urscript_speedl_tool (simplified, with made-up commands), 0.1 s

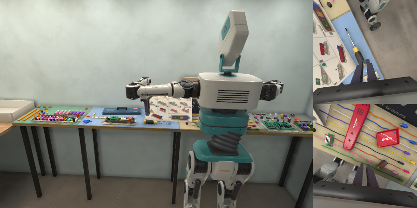R 561 613 1383, 0 100 0, 97 0 25, 12. L -53 612 1400, 6 100 -2, -34 1 -94, 13. Base. Camera 712, 1 35 94, 100 -2 0

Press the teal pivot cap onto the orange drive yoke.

right: speedl(in_tool([0.000, 0.000, 0.000, 0.00, 0.00, 0.00]), a=5)
right: rq_move(230)
left: speedl(in_tool([-0.262, 0.030, -0.008, 0.05, 0.09, -0.59]), a=5)
left: rq_move(255)
set_base([0.000, 0.000, 0.00])
